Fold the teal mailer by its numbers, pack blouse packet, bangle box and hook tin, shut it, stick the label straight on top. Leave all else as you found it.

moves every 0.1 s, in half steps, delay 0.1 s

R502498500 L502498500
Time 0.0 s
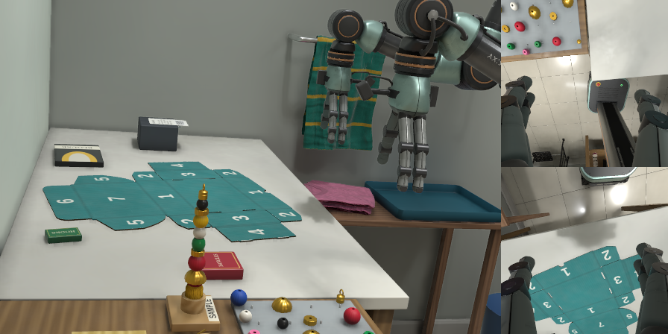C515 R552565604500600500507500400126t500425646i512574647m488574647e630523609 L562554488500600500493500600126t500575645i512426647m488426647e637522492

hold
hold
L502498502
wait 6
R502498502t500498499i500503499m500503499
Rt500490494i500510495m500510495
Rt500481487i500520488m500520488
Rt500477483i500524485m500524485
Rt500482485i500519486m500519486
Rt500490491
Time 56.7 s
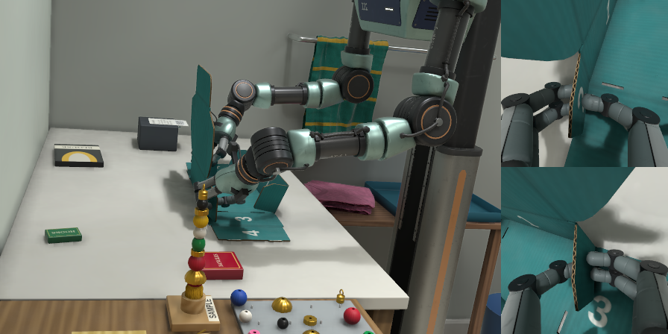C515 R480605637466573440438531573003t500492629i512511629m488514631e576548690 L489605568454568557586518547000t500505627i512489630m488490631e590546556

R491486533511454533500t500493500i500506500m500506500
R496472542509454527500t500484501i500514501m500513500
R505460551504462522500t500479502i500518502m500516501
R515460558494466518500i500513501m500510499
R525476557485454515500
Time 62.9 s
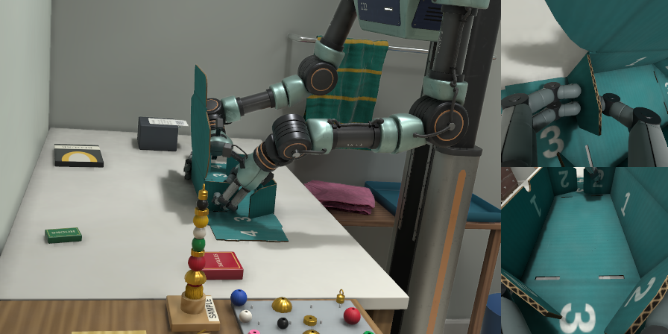C515 R492608635519549415402499478126t500404630i512588637m488583640e552545695 L494604579444573540512460591003t500508630i512488630m488488629e603548574

L502500496493514507500t500500501i500501500m500501500
L503500488487524515500t500502500i500499500m500498500
L504500480480532520500t500503500i500497500m500497500
Rt500506504i500494503 L505496472478538524500t500504499i500496500m500495500
Rt500505504m500499501 L507486467480542522500t500511500i500492500m500491500
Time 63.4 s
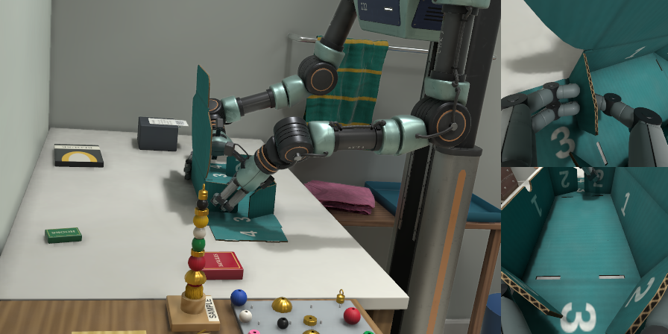C515 R492608635519548415402499478126t500405631i512588637m488583640e552545695 L494604577444572541529471591006t500510630i512486631m488487630e603548570

Rt500505503i500495503m500498501 L514474463482540520500t500517500i500486500m500484501
L522466460486532517500i500490500m500487501
Rm500497501 L526464462493524515500t500508499m500494500
L525468468497516512500m500501500
L518476480499508506500t500501500m500502500
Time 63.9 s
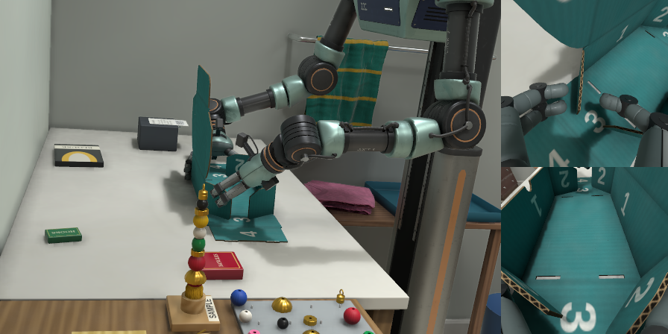C515 R492608634519549415402499478126t500405631i512587637m488582640e552545695 L499597566446568549561492579038t500527630i512473631m488471630e608546554

L509488491
Rm500497502
hold
hold
hold
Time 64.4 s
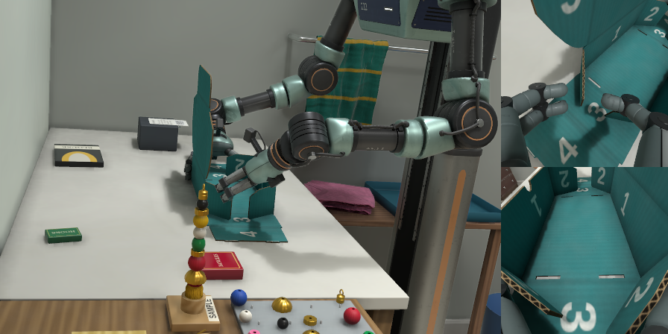C515 R492608634519549415402499478126t500405631i512587637m488582641e552545695 L500595564446567551563493577038t500528630i512473631m488473630e609545552

L502498500500500502500
Rt500505504m500496502 L500500500
hold
hold
hold
L509498493498516500500t500504500i500496500m500496500
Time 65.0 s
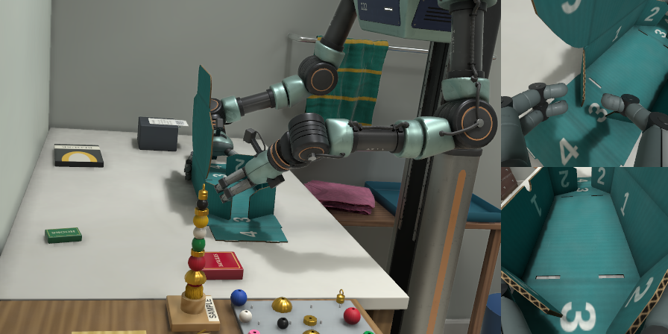C515 R492608634519549415402499478126t500404631i512586638m488581641e552545695 L500595564445567551563493577038t500528630i512473631m488473630e609545552

L517500486492532499500t500508505i500488510m500487510
Rm500495502 L524502478488548499500t500514513i500481516m500480516
L531504475486558499500t500525514i500477513m500477513
L533502473484566498500t500523509i500480506m500480506
L532504479484562496500
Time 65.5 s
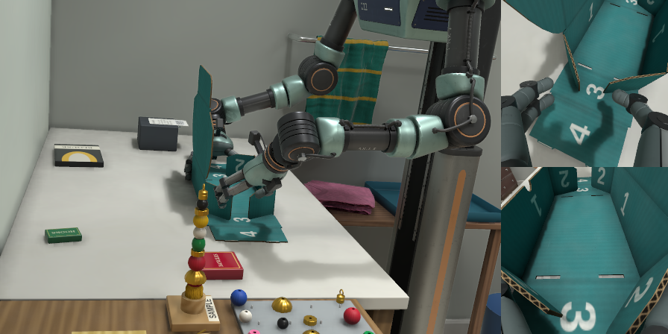C515 R492608634519549415402499478126t500404631i512586638m488581641e552545695 L506596560467572561588499548083t500549644i512450646m488449646e603544546

L521508494490544497500
L509512511494522499500t500503500
L502514518498508500500
L498512518
L496510520
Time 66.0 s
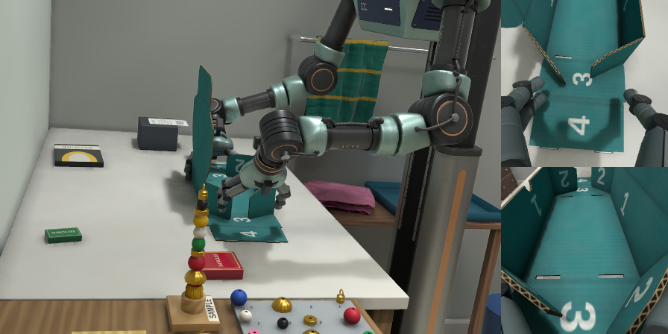C515 R492608634519549415402499478126t500404631i512586638m488580641e552545695 L510599560486576563597500522103t500561646i512441647m488441646e594543546

L496508520
L496504524
Rt500506504i500498502m500496502 L496502526
L496500526
L495500530
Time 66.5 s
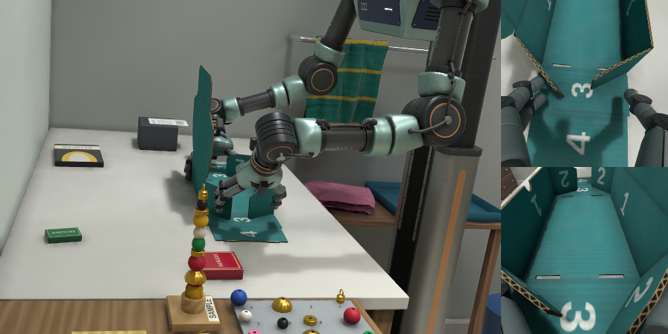C515 R492608634519549415402499478126t500404631i512587638m488581641e552545695 L508601566486576563597500523103t500561646i512441647m488441646e593545550

Ri500495502 L492500537
L489500547
L489500555
L488498559
L485498569i500499500
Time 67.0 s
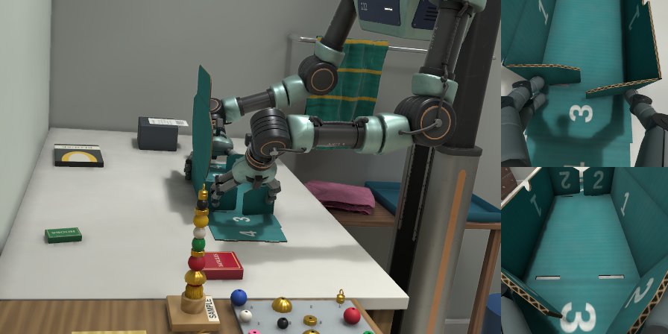C515 R492608635519549415402499478126t500404631i512586638m488581641e552545695 L506602576486577562597500523104t500561645i512441647m488441646e591547559

L485498571t500499500
L489498557
L492498539
L496498520i500498499
hold
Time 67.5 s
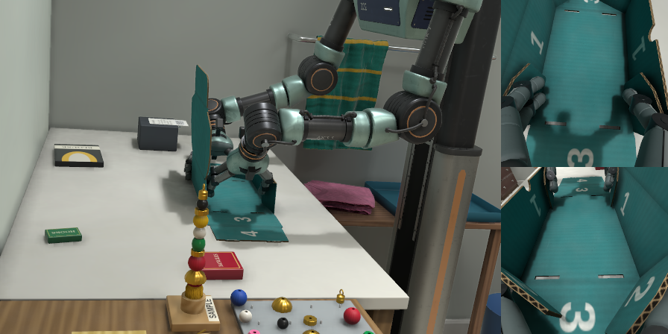C515 R492608635519549415402499478126t500404630i512587637m488581641e552545695 L503602591486576563597500523101t500559646i512441647m488441646e588547571

L502498500t500502499
hold
L502498498t500497500i500503500m500505500
L505498486t500488500i500512500m500513500
Rt500507505i500497502 L509500469i500512500
L515500449t500492500i500512497m500512497
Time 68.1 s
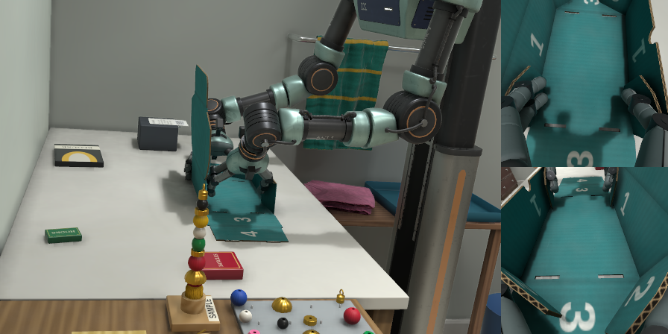C515 R492608635519549415402499478126t500404630i512587637m488581641e552545695 L503601590485576563597500523092t500555646i512446647m488446646e588547571

L516498437t500496500i500512490m500512491
R502500496 L519494429t500497499i500513485m500514485
R503500494 L519492427t500495495i500509488m500510488
R505500492 L519484425498498500500t500492491i500503493m500504493
R505500490 L519478423498492496500t500490488i500501498m500501498
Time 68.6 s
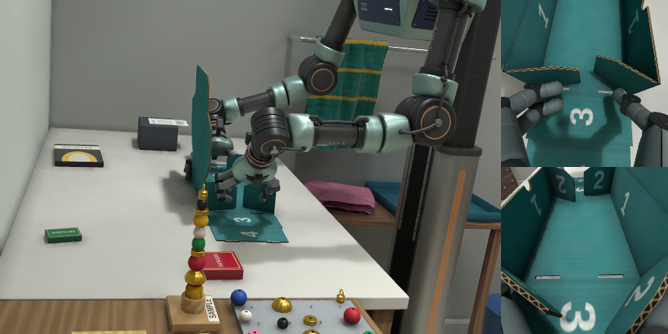C515 R492608634519549415402499478126t500404631i512587637m488581641e552545694 L507601574485576563597500523060t500544644i512468633m488468633e592546557

R505500486 L521482428494466483500t500488492i500502499m500502499
R506500484 L520494440489440469500t500487498i500508497m500508497
R505500486 L519500452488422461500t500502501i500501500m500500499
R505500488 L518504460486416456500t500502496m500499500
R505500490 L516506461484412454500t500504497i500496501m500496501
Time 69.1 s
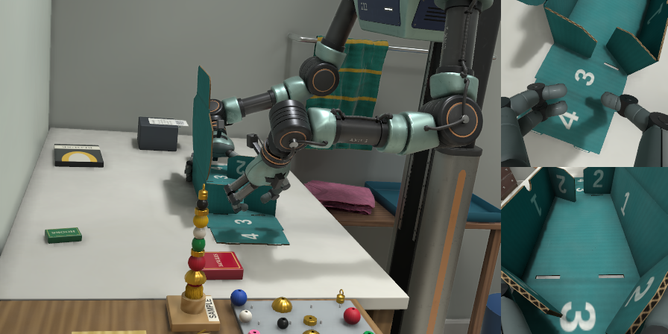C515 R493608631519549415402499478126t500404631i512587637m488581641e553546692 L512598555479585548575483564042t500531634i512472630m488472629e602544546

R505500490 L514506461484410452500t500501497m500498501
R503500490 L514506463484412454500t500500498
R503500488 L511506465486416456500
R503500490 L511506469487426463500
R505500492 L508504477491444471500
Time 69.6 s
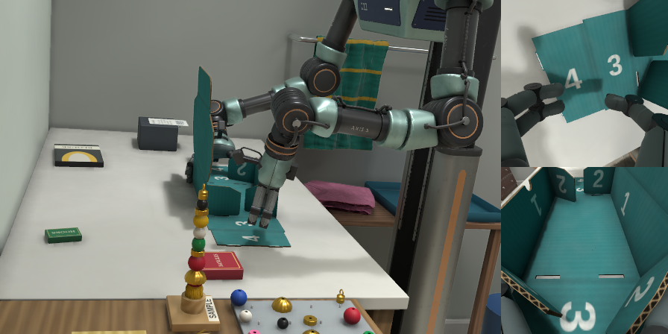C515 R493608629519549415402499478126t500404631i512587637m488581641e554546691 L515601545488596524506477597046t500532629i512469630m488469631e600545549

L505502486494470483500
L503498494497490494500
L502498500
hold
hold
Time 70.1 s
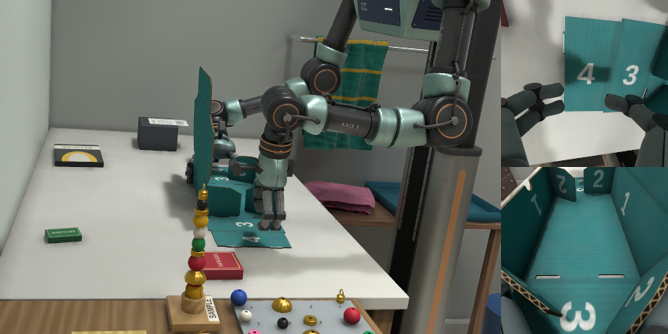C515 R494608628519549415402499478126t500404631i512587637m488581641e554546691 L516601541496599517478483596046t500532629i512469630m488469631e596545550

hold
L500512498500502500500
L496526496500504500500
L495538493500506502500
R502502498 L495544491500506502500
L499536494500504500500
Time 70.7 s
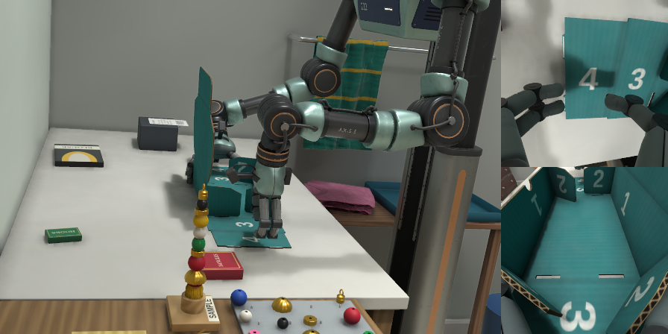C515 R494608628519549415402499478126t500405631i512587637m488581641e554546691 L515606541497598517480483596046t500532629i512469630m488469631e594545551

R502504500 L498524500
L497510506
R502504500 L499504512
L498502518i500500501
L498500520
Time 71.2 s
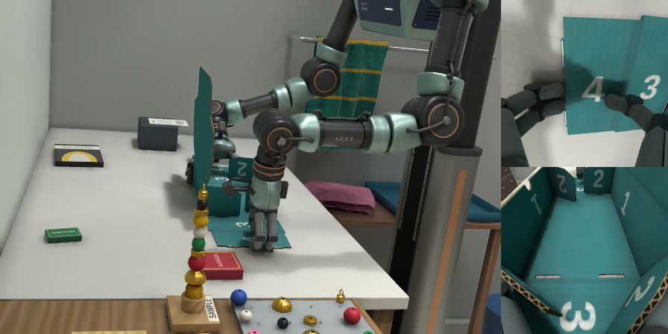C515 R494608628519549415402499478126t500404631i512587637m488581641e554546690 L514612541497599517482483597046t500532629i512469630m488469630e592545552

L500492516
L501482514
L501472512504500500500i500504500
L499464514i500505499m500505499
L498460520508500501500i500507499m500506499
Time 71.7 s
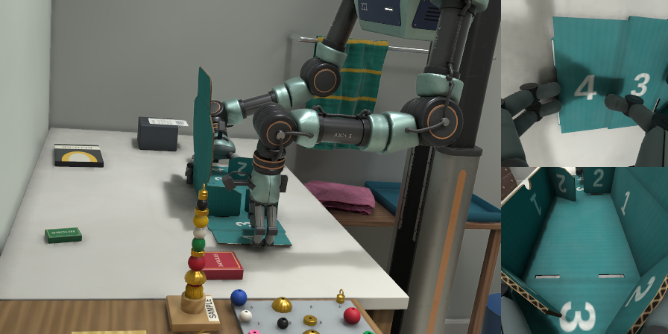C515 R494608628519549415402499478126t500404631i512587637m488581641e554546691 L514609543497599517482483597050t500532629i512465632m488465632e593546553

L497456528510500503500i500508498m500507498
L495454536512500503500m500508498
L494458538512500501500i500509498m500509498
L499478512i500509498
L506502478500502500500i500509498m500508499
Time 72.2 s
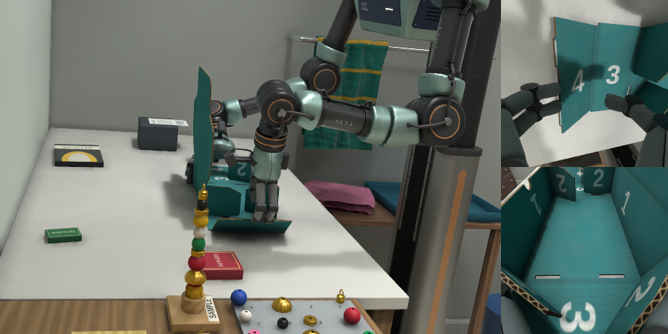C515 R494608628519549415402499478126t500404631i512587637m488581641e553546691 L513598548495597523482477596048t500532629i512467631m488467630e593545553

L510520459i500504500m500503500
L510528455498500500500i500498501m500498501
L509528467i500495502m500496501
L506522478i500496501
L503514490
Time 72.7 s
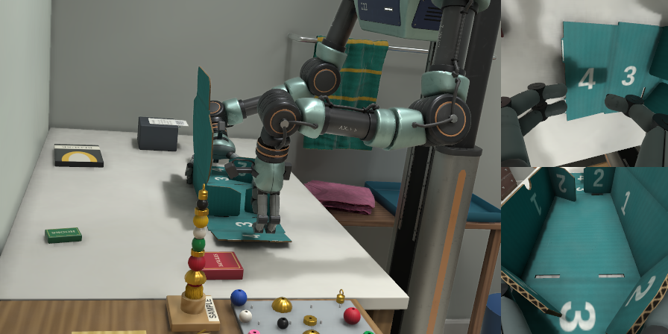C515 R494608628519549415402499478126t500404631i512587637m488581641e554546691 L515603539496597523482477596044t500532629i512471631m488471631e594544546

hold
Li500499500m500499500
hold
L502500500
L502508500502500500500
L502518500506500501500
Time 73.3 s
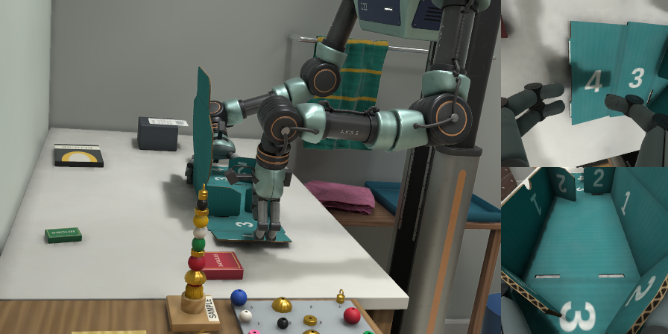C515 R494608628519549415402499478126t500404631i512587637m488581641e554546690 L515605539496597523482477596046t500532629i512469631m488469631e594544546

L500526504510500503500
L497528510510500503500
L496516526508500501500
L494504538
L494498544502500500500
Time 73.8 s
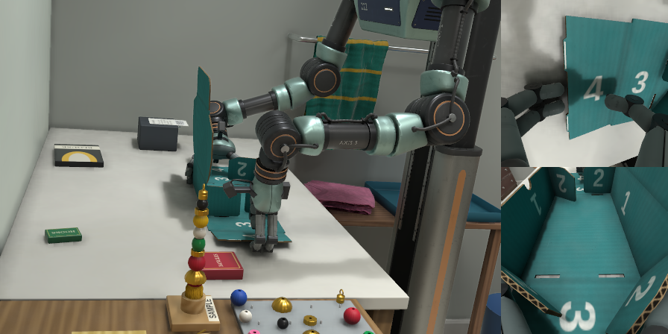C515 R494608628519549415402499478126t500404631i512587637m488581641e554546690 L514610541495595530483470594046t500532629i512469631m488469631e593544547

L494498544504500502500
L497498536
L498496524502500500500
L498496516
hold
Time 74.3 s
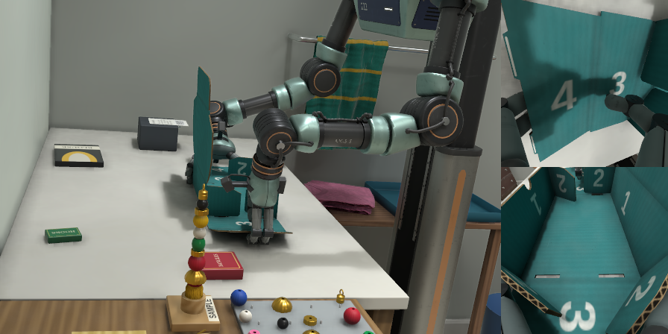C515 R494608628519549415402499478126t500404631i512587637m488581641e554546690 L512610551494595532483467593046t500532629i512469631m488469631e592546554

hold
hold
L500488502
L500476504502500500500
L499462510508500503500
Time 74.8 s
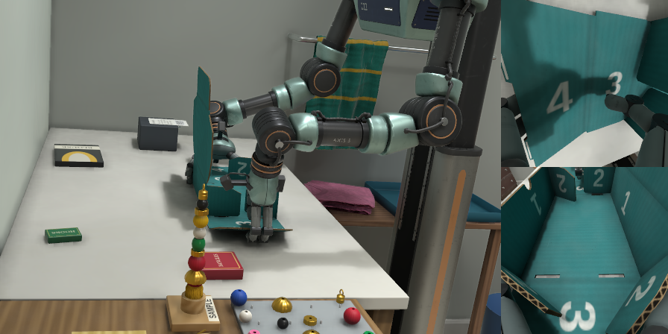C515 R494608628519549415402499478126t500404631i512587637m488581641e554546690 L512609552494595532483467593046t500532629i512469631m488469631e592546554

L498454516514500503500
L498448524520500504500
L497446528524500504500
L495450532528500505500
L494452538532500505500i500502500
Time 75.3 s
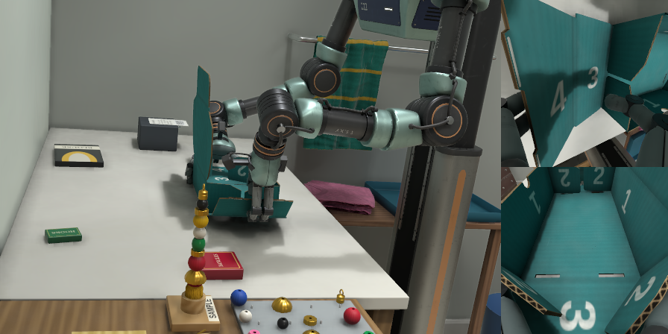C515 R494608628519549415402499478126t500404631i512587637m488581641e554546691 L511596557491588546484453587047t500532629i512468631m488468631e594544549

L494454540536500505500i500502500m500502500
L494456540537500508500i500502499
L494460542543500508500i500502499
L494466544547500509500
L494472544549500509500
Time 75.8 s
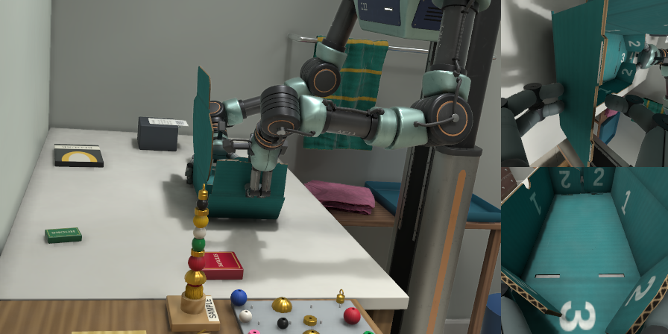C515 R494608628519549415402499478126t500404631i512587637m488581641e554546690 L509585567487569571487428568046t500532629i512469630m488469631e594543546

L492478543549500511500
L492488541545500508500
L495500536537500508500i500499501
L501510510528500505500
L506518484520500504500
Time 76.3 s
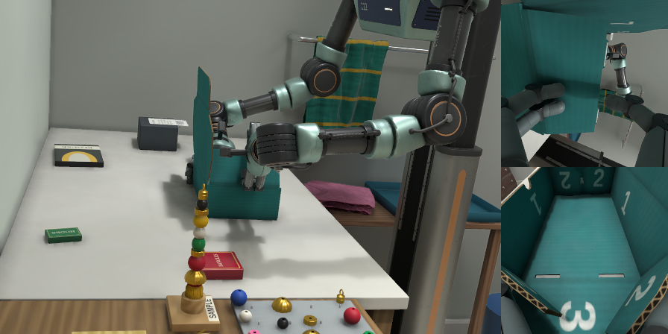C515 R494608628519549415402499478126t500404631i512587637m488581641e554546690 L507580578483534592494406534045t500532629i512470630m488470630e591544548

L506530476
Ri500495503 L506536484496500500500
L504536496480500496500i500497501m500498500
L504538504469500493500m500497501
L501536510461500492500i500495502m500496501
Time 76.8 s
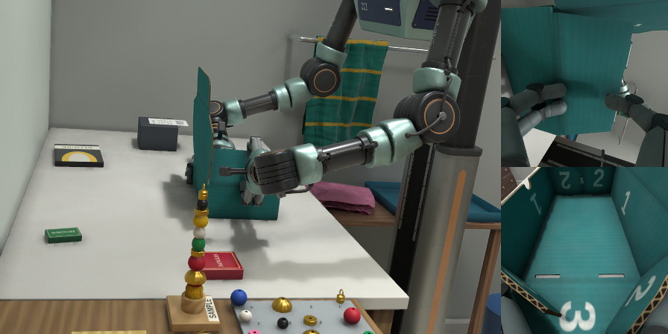C515 R494608628519549415402499478126t500404631i512587637m488581641e554546690 L508587574483531594495405530043t500532629i512472629m488472629e588543546

L501532514454500494500t500500501m500497501
L501534514450500495500
L503538514452498499500m500500501
L503540512456498502500
L503536510464498503500t500497500
